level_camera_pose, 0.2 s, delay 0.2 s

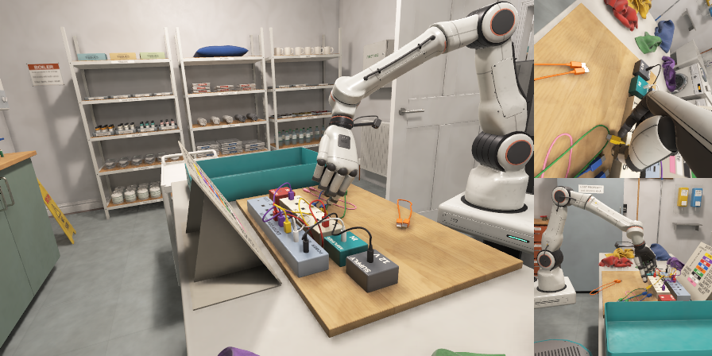R 164 300 790, -29 92 26, -4 26 -96, 6, tips 21 47 177, 22 86 178, 9 62 105, -14 57 93, -30 55 85. Base. Camera 388, -2 29 96, 100 6 0
R541575447471592526496526404006t500500500i500500500m500500500r500500500l500500500 B500500500

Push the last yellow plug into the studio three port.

R540577447470592526496526404009t500498500i500502500m500500499
